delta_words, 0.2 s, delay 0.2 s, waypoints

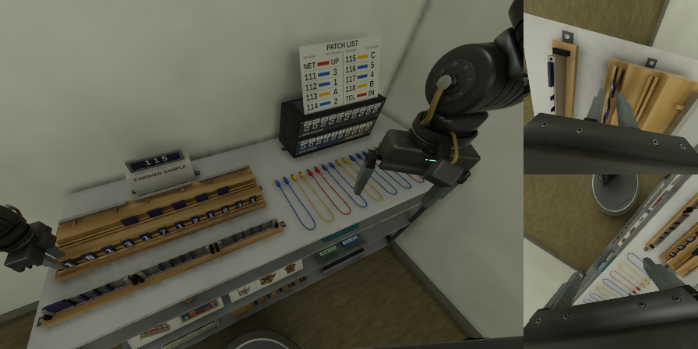R 244 303 235, 0 100 0, -97 0 24, 110. L -598 610 229, 0 100 0, -40 0 92, 22. Camera 709, 0 73 68, 100 0 0

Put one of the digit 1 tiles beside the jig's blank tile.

R near 1 L left 3 down 6 away 4 tipaway 0
